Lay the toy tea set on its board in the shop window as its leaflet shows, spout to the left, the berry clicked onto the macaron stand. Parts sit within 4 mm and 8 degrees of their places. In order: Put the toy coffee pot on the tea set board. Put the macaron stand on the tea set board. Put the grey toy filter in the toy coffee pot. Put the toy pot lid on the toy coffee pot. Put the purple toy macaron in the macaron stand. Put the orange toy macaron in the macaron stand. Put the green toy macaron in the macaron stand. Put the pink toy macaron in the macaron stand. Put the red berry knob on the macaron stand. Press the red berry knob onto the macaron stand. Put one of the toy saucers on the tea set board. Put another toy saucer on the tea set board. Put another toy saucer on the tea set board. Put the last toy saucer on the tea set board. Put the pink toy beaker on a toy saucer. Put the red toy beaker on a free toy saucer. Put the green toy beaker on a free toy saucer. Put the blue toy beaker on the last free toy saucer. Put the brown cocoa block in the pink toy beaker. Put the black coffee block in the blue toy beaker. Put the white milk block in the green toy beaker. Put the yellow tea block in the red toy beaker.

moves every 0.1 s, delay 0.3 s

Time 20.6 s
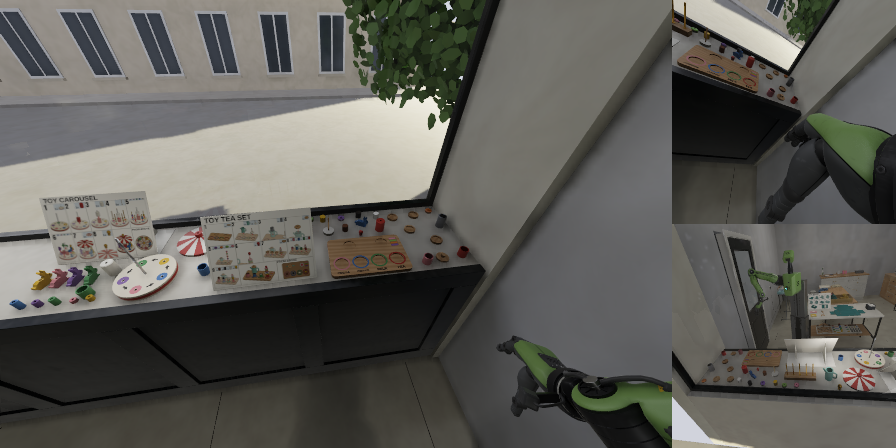C539 R589639290500600500535500594096t515488623i521606624m504606625r487607622e613527248

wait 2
Ri501500500r500489501
Ri502500500m501500500r500458494
Rm502500500r502436467
Rm502500500r503448447
Ri501500500r502477457
Rr501496478
Rr500499493
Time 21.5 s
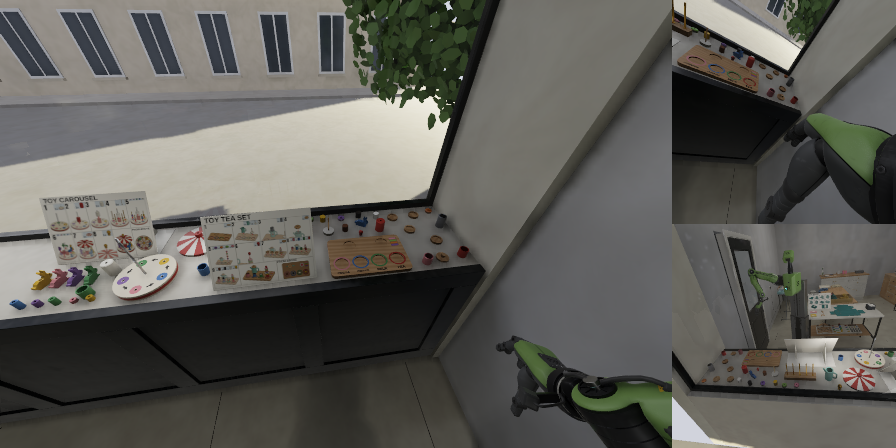C539 R589639290500600500535500594096t515488623i523605624m505606625r488564614e613527248

Rr500500495
B500500504
Rr500501498 B500500514
B500500528
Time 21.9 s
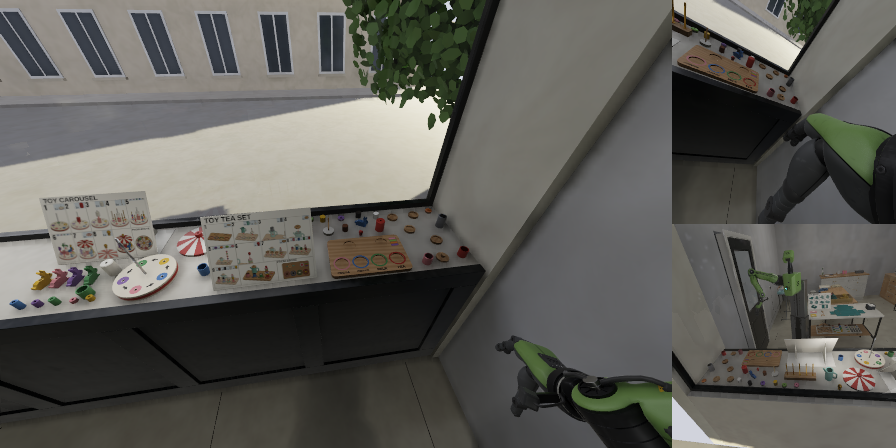C539 R589639290500600500535500594096t515488623i524605624m506606625r490539570e613527248

R499500501 B500500542
R499500502 B500500554
B500500564
R499500502 B500500572
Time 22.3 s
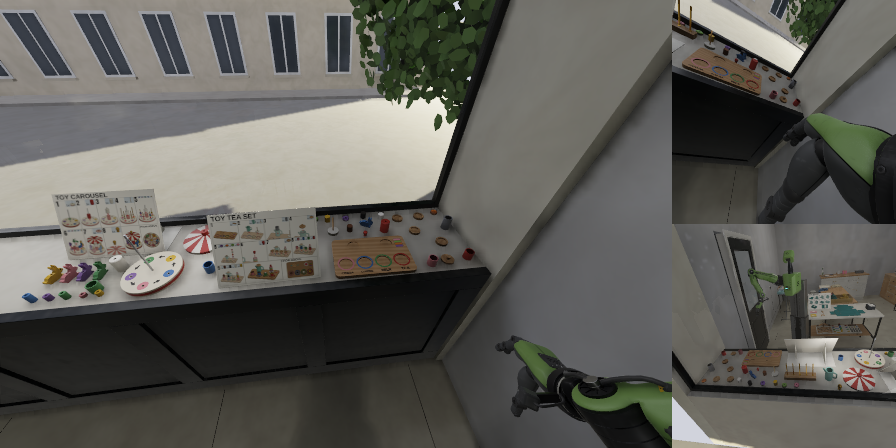C539 R589639291500600500535500594096t515488623i524605624m506606625r490540566e613527248

B500500577
B500500579
B500500578
B500500575
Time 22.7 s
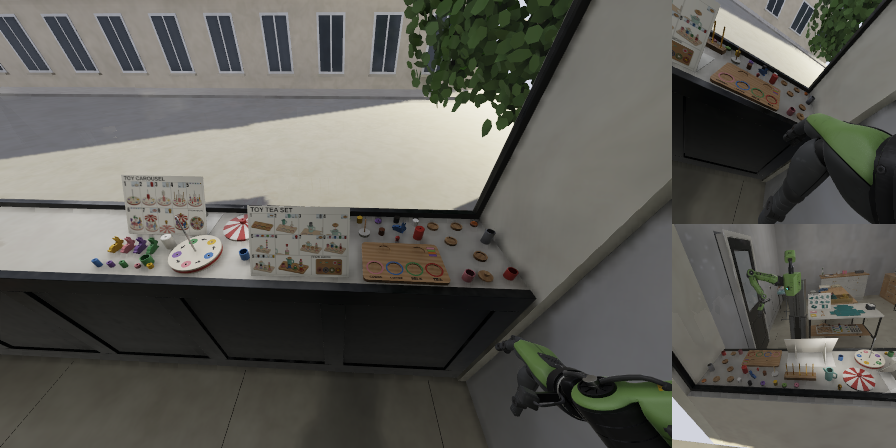C539 R589639291500600500535500594096t515488623i524605624m506606625r490540566e611527252

R499499499 B500500569
B500500561
B500500550
B500500538
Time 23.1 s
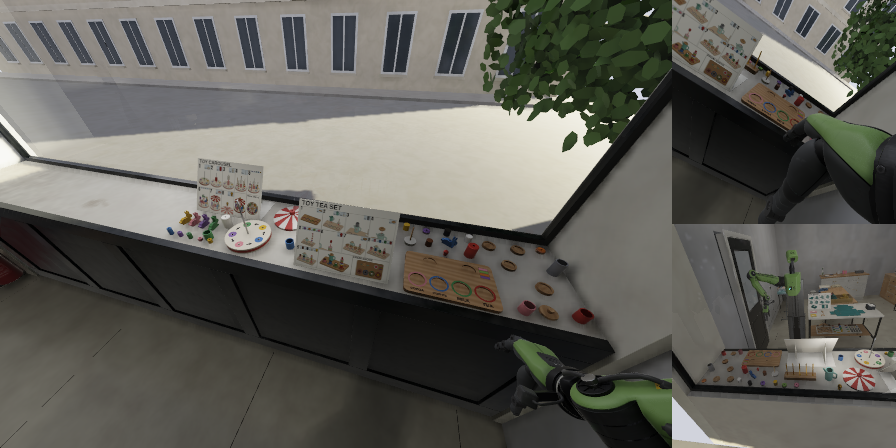C539 R589639291500600500535500594096t515488623i524605624m506606625r490540566e612527249

R501500499 B500500524
B500500511
R501500498 B503500507
B508500511
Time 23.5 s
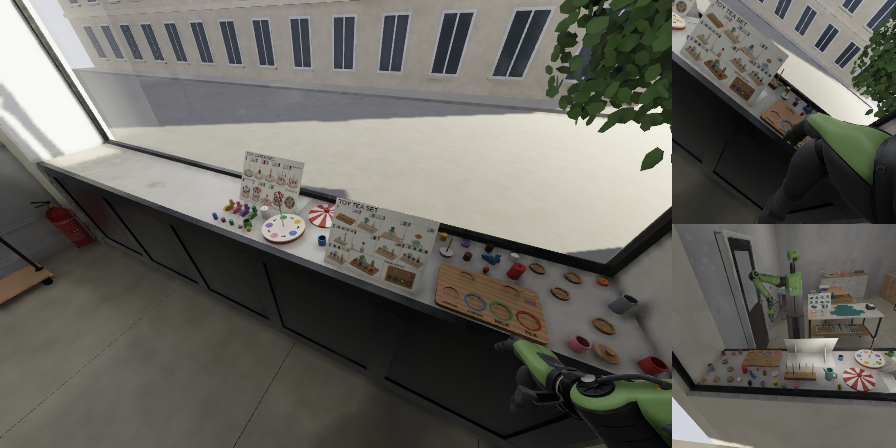C539 R589639290500600500535500594096t515488623i524605624m506606625r490540566e612527249

B515500521
R500501504 B522501532
B528501541
B533501549
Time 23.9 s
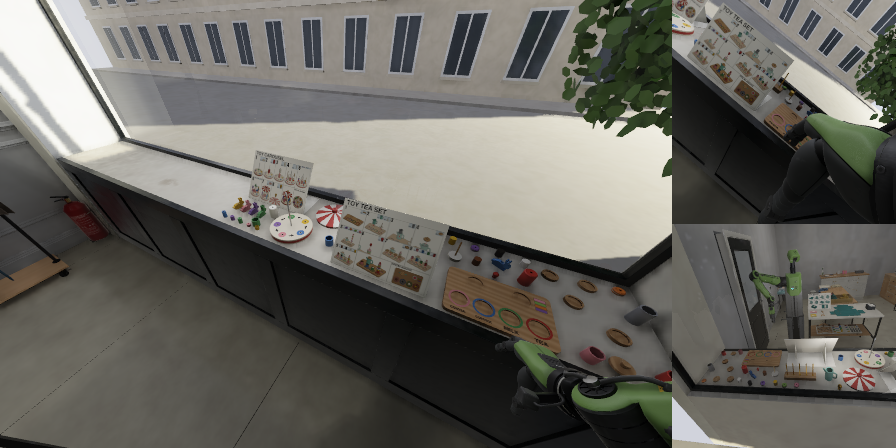C538 R589639291500600501535499594096t515488623i524605624m506606625r490540566e613528251

B538502556
B542503565
R499500501 B547503570
R498500503 B550503573
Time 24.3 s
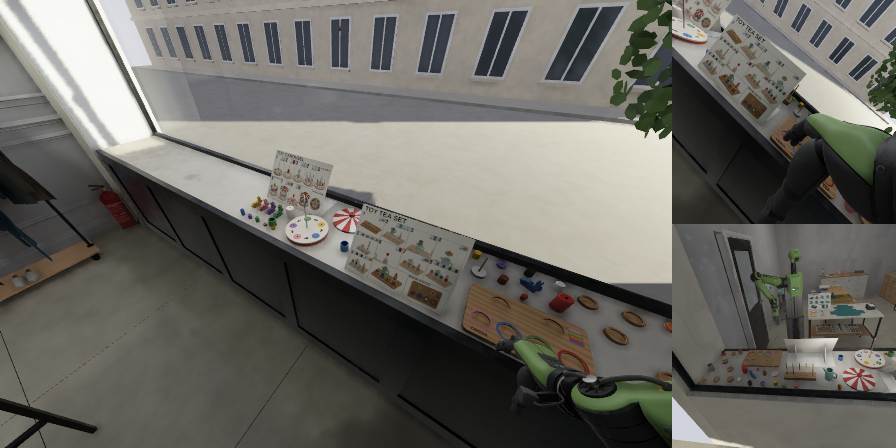C539 R589639290500600500535500594096t515488623i524605624m506606625r490540566e613527253

B554504578
B555504583
B557505584
B557505585
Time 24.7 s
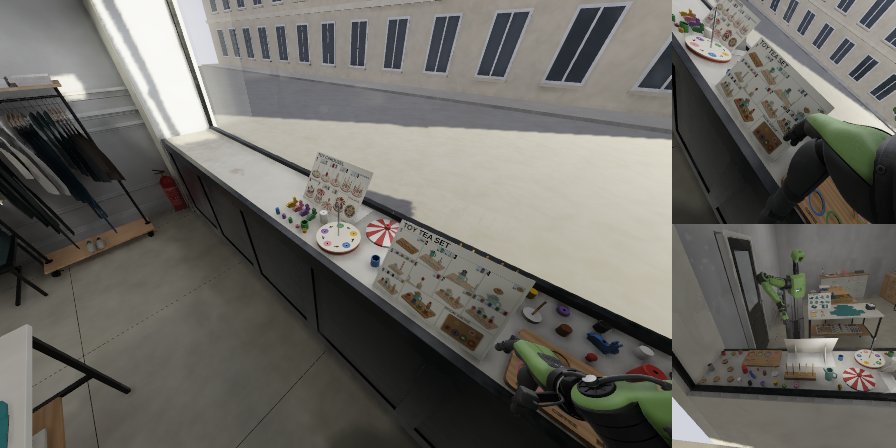C539 R589639291500600500535500594096t515488623i524605624m506606625r490540566e612527256

B558505585
B557505583
B556505582
B553504578
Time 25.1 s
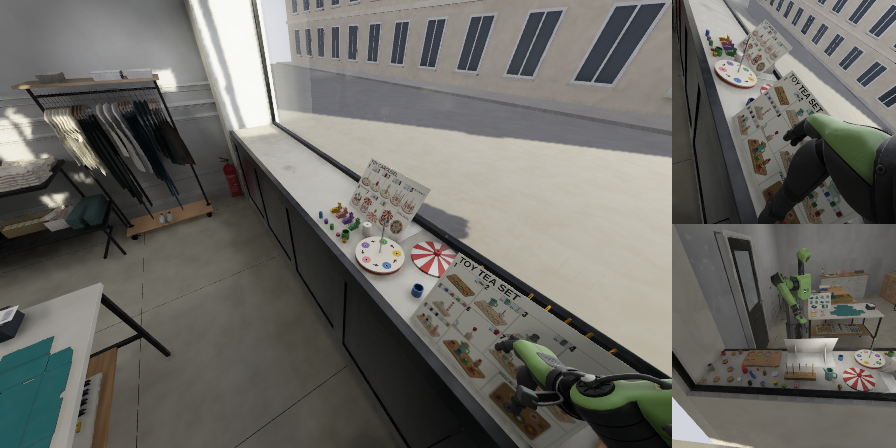C539 R589639291500600500535500594096t515488623i524605624m506606625r490540566e612527249

B550504573
B547504569
B543503563
R499499499 B538503555
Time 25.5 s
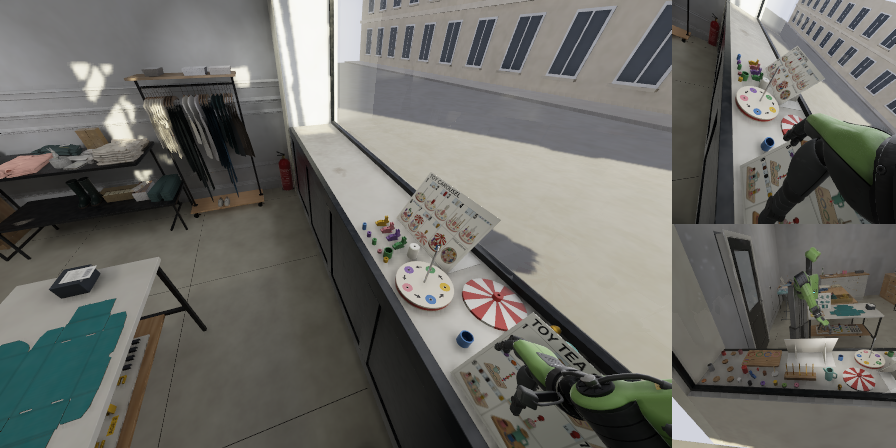C539 R589639290500600500535500594096t515488623i524605624m506606625r490540566e612527248

B533502548
B528502540
B522502531
R500499498 B515501523
